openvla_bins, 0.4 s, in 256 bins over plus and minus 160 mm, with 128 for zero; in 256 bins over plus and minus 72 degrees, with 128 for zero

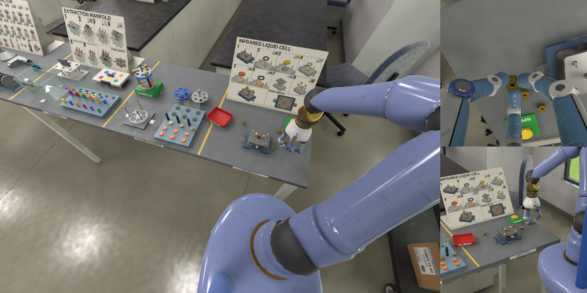R 284 -1 728, -1 54 84, -43 -76 48, 12, tips 0 -15 146, 11 7 146, -12 8 146. Base. Camera 702, 0 -53 -85

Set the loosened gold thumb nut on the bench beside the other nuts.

132 154 165 128 136 142 0 129 129 127 128 128 128 128 128 128 128 128 128
